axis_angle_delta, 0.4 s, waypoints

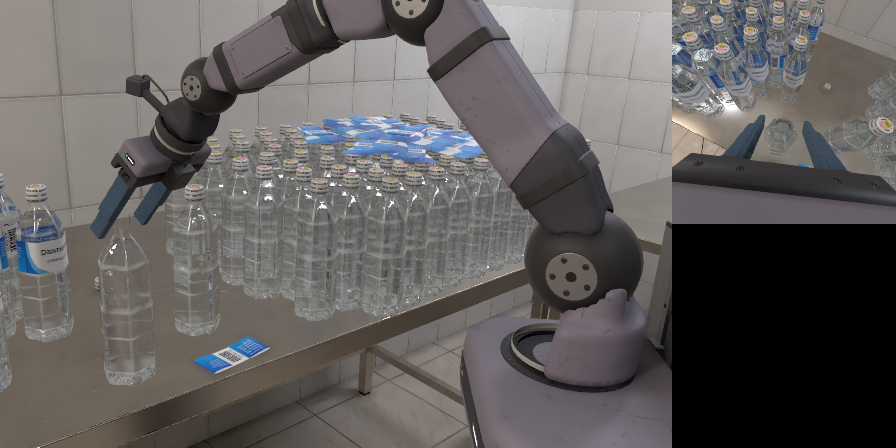R 634 -285 259, 57 -28 -77, -45 -89 0, 70. Camera 263 613 562, 6 -95 -31, -100 -7 4

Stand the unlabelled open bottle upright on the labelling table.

position: -2.4 1.2 3.3; rotation: 0.35 0.03 -0.94 0.9
